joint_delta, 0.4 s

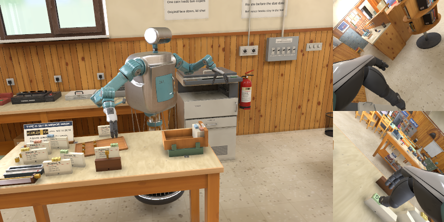R joints -26 48 54 105 47 -74 19, 306 -653 148, 2 0 -100, 77 -64 1, 36, tips 15 21 124, 21 73 126, 4 72 125. L joints -29 62 47 136 49 -90 51, 345 470 220, 0 0 -100, -85 -52 0, 96, tips 15 12 123, 21 -106 124, 4 -106 125. Torso joints 346. Base. Camera 1280 -1414 631, -60 74 -30, 78 62 -5

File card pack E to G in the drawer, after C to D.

R507483474487453517535499t500500500i500500500m500500500 L500500500500500500500500 B500500500
